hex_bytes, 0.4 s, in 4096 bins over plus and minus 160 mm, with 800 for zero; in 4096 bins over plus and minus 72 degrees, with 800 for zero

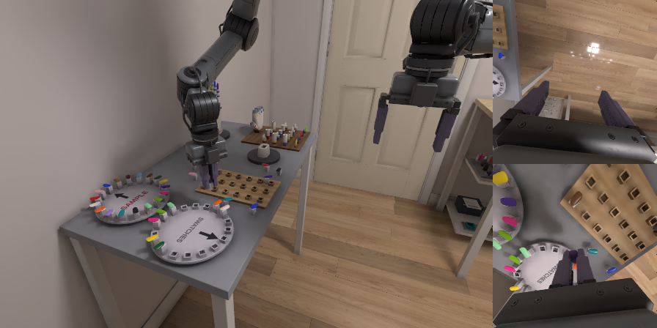R -107 392 634, 0 100 0, 86 0 51, 13. L 308 212 488, 0 100 0, 92 0 -40, 94. Base. Camera 477, -1 47 88, 100 2 0

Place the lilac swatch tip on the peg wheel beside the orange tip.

75772E83A8067FCB93FF6800800800800800800000800800800
